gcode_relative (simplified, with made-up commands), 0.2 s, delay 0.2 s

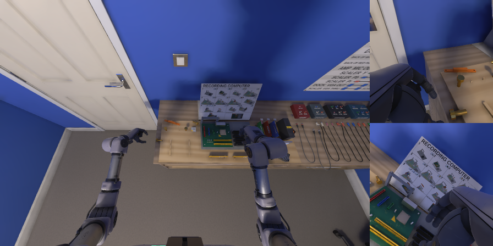R 433 -331 247, 0 0 -100, 100 2 0, 32, tips 15 23 124, 23 70 125, 5 70 126, -13 70 122, -33 70 109. L 472 272 119, -7 -52 -85, -99 -3 11, 24, tips 15 -18 125, 23 -72 126, 5 -44 74, -11 -40 66, -27 -37 59. Base. Head 0 66. Camera 220 0 926, 41 0 -91, 0 -100 0

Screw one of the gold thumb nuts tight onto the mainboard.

T1 G91 G1 X0.0 Y0.0 Z0.0 A0.0 B0.0 C0.0 S31.9
T2 G91 G1 X4.2 Y-14.5 Z-21.0 A-3.4 B0.5 C0.1 S20.7
T2 M100 (thumb) -0.5 -2.6 0.2
T2 M100 (index) 0.2 0.0 0.2
